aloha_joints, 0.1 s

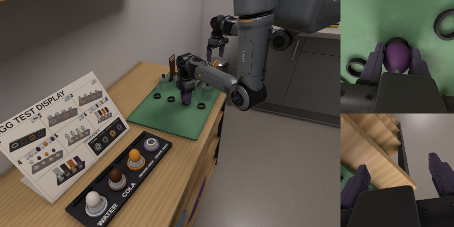R joints 17 -3 -11 80 -1 -97 12, 523 -148 92, 0 0 -100, 0 -100 0, 94. L joints -14 1 -4 106 4 -92 81, 348 225 32, 0 -1 -100, 99 -17 0, 41. Torso joints 606. Base. Camera -367 797 680, 65 -43 -63, -58 -81 -4
[-0.248, 0.015, -0.076, 1.844, 0.067, -1.598, 1.414, 0.43, 0.296, -0.060, -0.189, 1.398, -0.014, -1.700, 0.212, 1.00, 0.606, 0.000, 0.000, 0.000]

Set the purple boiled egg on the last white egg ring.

[-0.251, 0.017, -0.075, 1.863, 0.068, -1.615, 1.412, 0.39, 0.296, -0.060, -0.189, 1.398, -0.014, -1.700, 0.212, 1.00, 0.607, 0.000, 0.000, 0.000]
